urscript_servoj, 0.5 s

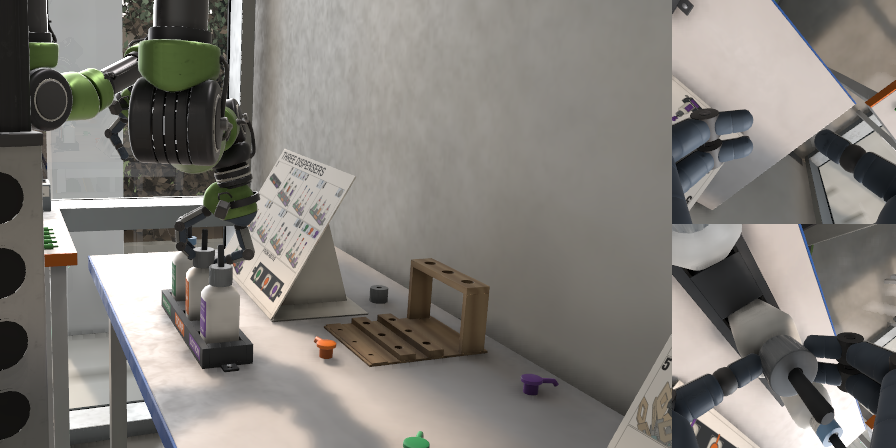R joints -45 -14 106 -17 -91 -92, 264 0 123, -30 27 -92, -67 62 40, 30, tips 0 -23 128, 12 23 130, -12 24 130. L joints 18 -7 118 -42 -107 -102, 367 385 242, 0 0 -100, -34 94 0, 45, tips 0 32 130, 12 -31 131, -12 -31 131. Torso joints 817. Base. Camera -479 -1051 464, 69 69 -20, 71 -70 5
servoj([-0.7933, -0.2495, 1.8434, -0.2892, -1.5866, -1.6088]) # right
rq_move(195) # right
set_thumb([0.000, -0.023, 0.128]) # right
set_index([0.012, 0.023, 0.130]) # right
set_middle([-0.012, 0.024, 0.130]) # right
servoj([0.3071, -0.1229, 2.0518, -0.7343, -1.8699, -1.7790]) # left
rq_move(163) # left
set_thumb([0.000, 0.032, 0.130]) # left
set_index([0.012, -0.031, 0.131]) # left
set_middle([-0.012, -0.031, 0.131]) # left
set_torso([0.817])
set_base([0.000, 0.000, 0.0000])

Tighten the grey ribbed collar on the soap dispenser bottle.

servoj([-0.7923, -0.2576, 1.8546, -0.2804, -1.6790, -1.3427]) # right
rq_move(186) # right
set_thumb([0.000, -0.027, 0.128]) # right
set_index([0.012, 0.025, 0.130]) # right
set_middle([-0.012, 0.027, 0.131]) # right
servoj([0.3065, -0.1218, 2.0504, -0.7346, -1.8703, -1.7787]) # left
rq_move(164) # left
set_thumb([0.000, 0.032, 0.129]) # left
set_index([0.012, -0.031, 0.130]) # left
set_middle([-0.012, -0.031, 0.130]) # left
set_base([0.000, 0.000, -0.0002])
